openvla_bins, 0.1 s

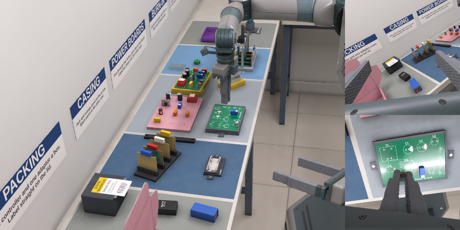R 209 -61 1961, 6 85 52, 53 -47 70, 11. L 311 142 1314, -76 -23 61, 64 -18 74, 128. Base. Camera 1871, -7 -85 -53

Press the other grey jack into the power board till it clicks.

137 133 131 127 115 121 0 128 128 128 128 128 128 255 128 128 128
